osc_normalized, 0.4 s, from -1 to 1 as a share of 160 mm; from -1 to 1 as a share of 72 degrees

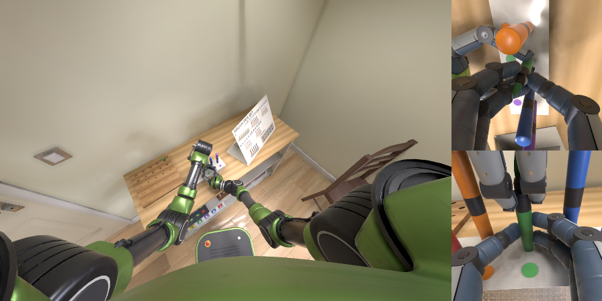R 542 48 66, 88 46 -11, 46 -89 0, 8, tips 0 -13 145, 12 11 146, -12 12 146. L 552 51 109, -12 -2 -99, 95 30 -12, 0, tips 0 8 144, 12 -15 147, -12 -3 144. Base. Camera 103 -11 939, 53 -8 -84, -15 -99 0

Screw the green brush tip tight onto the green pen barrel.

[0.000, 0.000, 0.000, 0.000, 0.000, 0.000, 1.00, 0.000, 0.000, 0.000, 0.000, 0.000, 0.000, 0.000, 0.000, 0.000, 0.000, 0.000, 0.000, -0.007, -0.002, -0.049, 1.00, 0.000, -0.008, 0.001, 0.000, 0.006, 0.000, 0.000, 0.006, 0.002, 0.000, 0.000, 0.000]
